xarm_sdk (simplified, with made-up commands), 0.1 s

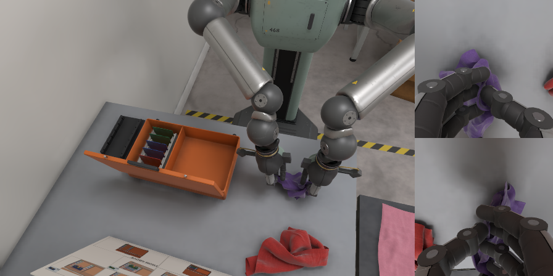R 635 46 92, 1 24 -97, -100 0 -1, 0, tips 0 -4 143, 23 1 144, 0 12 148, -23 0 144. L 633 154 89, 0 -5 -100, 100 0 0, 0, tips 0 5 142, 23 -3 144, 0 -12 147, -23 -4 144. Base. Camera 1040 26 896, -51 -23 -83, -29 95 -9
right.set_servo_cartesian([634.6, 46.3, 91.7, -179.3, 13.7, -89.9])
right.set_gripper_position(0)
right.move_thumb(0.0, -4.1, 143.4)
right.move_index(23.0, 1.2, 144.1)
right.move_middle(0.0, 12.4, 148.1)
right.move_ring(-23.0, 0.1, 144.2)
left.set_servo_cartesian([633.1, 153.5, 89.5, -180.0, 3.0, 90.0])
left.set_gripper_position(0)
left.move_thumb(0.0, 5.2, 142.2)
left.move_index(23.0, -3.1, 144.3)
left.move_middle(0.0, -12.2, 146.5)
left.move_ring(-23.0, -4.1, 144.1)
base.move(0.0, 0.0, 0.0)

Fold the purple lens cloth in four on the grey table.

right.set_servo_cartesian([626.0, 46.2, 108.9, -179.4, 14.8, -89.9])
right.move_thumb(0.0, 4.6, 139.2)
right.move_index(23.0, 1.1, 144.2)
right.move_middle(0.0, 0.7, 143.7)
right.move_ring(-23.0, 0.8, 144.2)
left.set_servo_cartesian([624.5, 153.1, 106.5, -179.5, 3.3, 90.0])
left.move_thumb(0.0, -0.5, 139.7)
left.move_index(23.0, -3.8, 144.3)
left.move_middle(0.0, -4.0, 144.0)
left.move_ring(-23.0, -3.7, 144.3)
